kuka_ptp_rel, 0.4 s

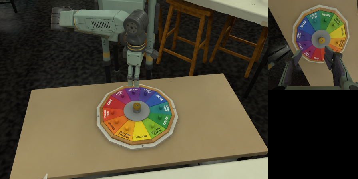R joints 48 118 -64 110 -54 101 -13, 592 116 184, 0 0 -100, 100 -8 0, 70. Torso joints 588. Base. Camera 1287 205 830, -69 -9 -72, -14 99 0

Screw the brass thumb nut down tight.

END
